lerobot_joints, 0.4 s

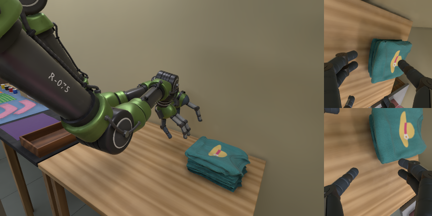R joints -43 33 69 10 -89 102, 557 166 147, 37 -31 -88, 39 -80 45, 78, tips 0 -48 146, 12 47 147, -12 47 147. L joints 19 17 81 70 -74 104, 662 241 156, 35 -44 -83, 52 -64 56, 78, tips 0 48 146, 12 -47 146, -12 -47 146. Torso joints 676. Base. Camera 224 -462 557, 35 86 -38, 93 -37 3
{"right_j1.pos": -43.5, "right_j2.pos": 32.9, "right_j3.pos": 68.7, "right_j4.pos": 10.4, "right_j5.pos": -89.0, "right_j6.pos": 102.0, "right_grip.pos": 62, "right_thumb_x.pos": 0.0, "right_thumb_y.pos": -47.9, "right_thumb_z.pos": 145.9, "right_index_x.pos": 11.5, "right_index_y.pos": 47.2, "right_index_z.pos": 146.8, "right_middle_x.pos": -11.5, "right_middle_y.pos": 47.1, "right_middle_z.pos": 146.6, "left_j1.pos": 19.1, "left_j2.pos": 17.2, "left_j3.pos": 81.2, "left_j4.pos": 70.5, "left_j5.pos": -73.5, "left_j6.pos": 104.0, "left_grip.pos": 62, "left_thumb_x.pos": 0.0, "left_thumb_y.pos": 48.3, "left_thumb_z.pos": 145.6, "left_index_x.pos": 11.5, "left_index_y.pos": -47.2, "left_index_z.pos": 146.4, "left_middle_x.pos": -11.5, "left_middle_y.pos": -47.2, "left_middle_z.pos": 146.3, "t1.pos": 676.1, "forward.pos": 0.0, "left.pos": 0.0, "turn_left.pos": 0.0}

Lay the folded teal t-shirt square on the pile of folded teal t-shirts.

{"right_j1.pos": -41.7, "right_j2.pos": 31.4, "right_j3.pos": 77.8, "right_j4.pos": 15.5, "right_j5.pos": -95.1, "right_j6.pos": 103.8, "right_grip.pos": 62, "right_thumb_x.pos": 0.0, "right_thumb_y.pos": -48.3, "right_thumb_z.pos": 145.9, "right_index_x.pos": 11.5, "right_index_y.pos": 47.7, "right_index_z.pos": 146.7, "right_middle_x.pos": -11.5, "right_middle_y.pos": 47.7, "right_middle_z.pos": 146.6, "left_j1.pos": 15.8, "left_j2.pos": 21.3, "left_j3.pos": 87.6, "left_j4.pos": 59.8, "left_j5.pos": -79.8, "left_j6.pos": 116.2, "left_grip.pos": 63, "left_thumb_x.pos": 0.0, "left_thumb_y.pos": 49.1, "left_thumb_z.pos": 145.5, "left_index_x.pos": 11.5, "left_index_y.pos": -47.7, "left_index_z.pos": 146.4, "left_middle_x.pos": -11.5, "left_middle_y.pos": -47.8, "left_middle_z.pos": 146.2, "t1.pos": 676.1, "forward.pos": 0.0, "left.pos": -0.1, "turn_left.pos": 0.0}
